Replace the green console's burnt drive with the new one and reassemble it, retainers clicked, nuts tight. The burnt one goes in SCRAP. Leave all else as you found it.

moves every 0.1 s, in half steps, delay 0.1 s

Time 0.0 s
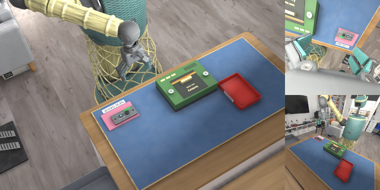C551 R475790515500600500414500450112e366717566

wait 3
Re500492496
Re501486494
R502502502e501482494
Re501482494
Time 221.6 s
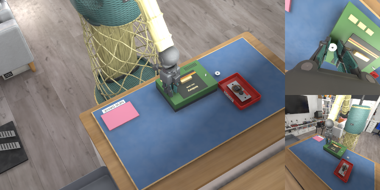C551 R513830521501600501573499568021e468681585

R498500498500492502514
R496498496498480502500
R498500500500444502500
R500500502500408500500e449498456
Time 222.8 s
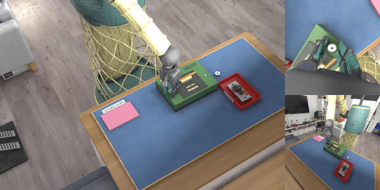C551 R512830520499600500410499543035e438687559

R500500502500382498500
R500500502502384500500e437540449
R502500502502384500500
R502500500500382498500e445546455
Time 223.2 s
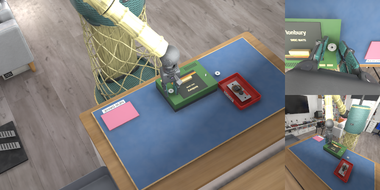C551 R512830520500600500410500457035e425695548

R502500502500384498500
R500500502500388500500e456546463
R500500500500388500500
R500502500502388500500e463546470
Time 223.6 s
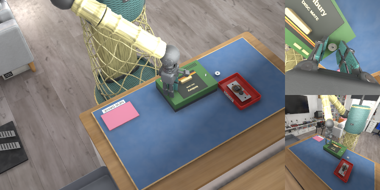C551 R512830520500600500473500404035e415705540

R502500502502390500500
R502500502500392500500e470542477
R502498502500392498500
R500500500500392498500
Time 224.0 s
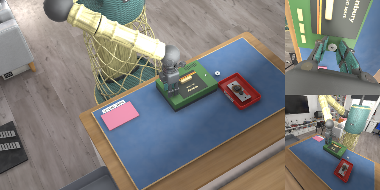C551 R512830520500600500553500415035e408714535

R500500500500392500500e478536481
R500500502500392500500
R500502502502394500500e481534486
R502500500500396500500
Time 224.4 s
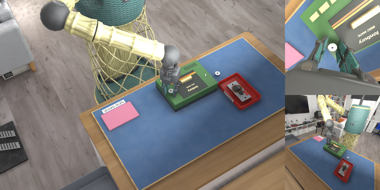C551 R512830520500600500598500479035e404721532

R502500500500396500500e485530488
R500498500500396500500
R500500502502398500500e485530488
R502500502502398500500
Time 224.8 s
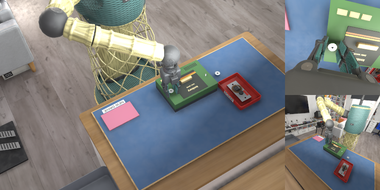C551 R512830520499600500584500554035e401727529

R502500500500398498500e487524492
R500500500500414498500
R498500500500454500500
R502500502500486500500
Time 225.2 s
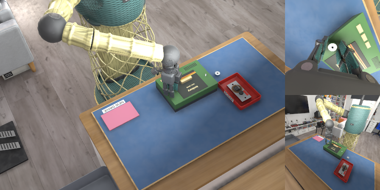C551 R512830520500600500540500591035e400731528

R502500502
hold
R500498500500500500480
hold
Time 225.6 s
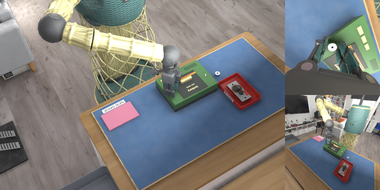C551 R512830520500600500540500592032e400730528

hold
hold
R502500502500516500500
R502500502500556500492e504492502
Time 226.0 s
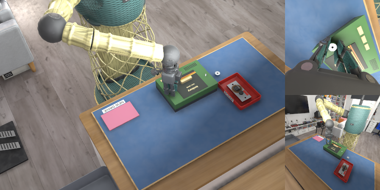C551 R512830520500600500544500590022e400730528

R502500500500590500500
R500500500500602500500e509480507
R500500500500604502500
R500500500500602502500e513478508
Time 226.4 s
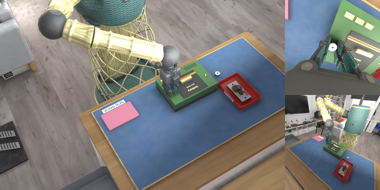C551 R512830520500600501592500539021e402726530

R502500502498602502500
R502500502498604502500e517470512
R500500500500606502500
R500500500500606502500e519472512
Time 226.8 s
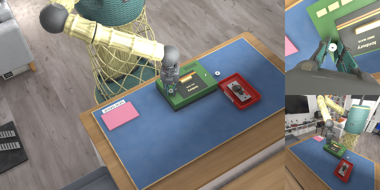C551 R512830520500600501593500463021e405720532

R500500500498608502500
R500500500498608502500e524464517
R500500500500608502500
R500500500500608502500e526462521
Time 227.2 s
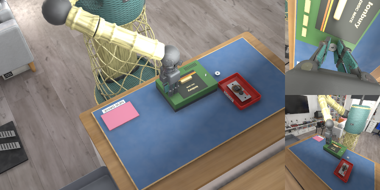C551 R512830520500600500538500407021e409712536

R500500500500610502500
R500500500500610502500e533460526
R500500500500612502500
R500500500500612502500e539458531
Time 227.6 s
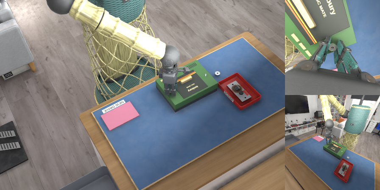C551 R512830520500600501457501410021e416703541

R500500500500614502500
R500500500500616502500e550456538
R498500500498618502500e554456542
R498500500498618504500
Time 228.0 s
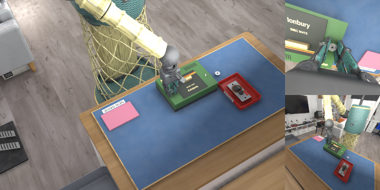C551 R512830520501600501403501475021e425694549

R498500500500618504500e565460550
R498500500500620504500
R498500498498620504500e568466556
R498500498498618504500
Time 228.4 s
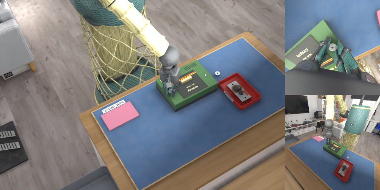C551 R513830520501600501420500560021e438686560

R498500498498618502500
R498500498498618502500e574478559
R498500498500618502500
R498500498500620502500
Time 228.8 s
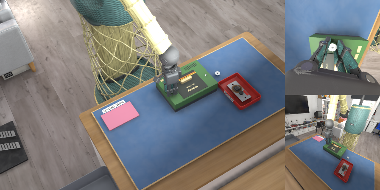C551 R513830520501600501494499600021e453682572

R500500500500494500500e498500498
Re467504472
hold
hold
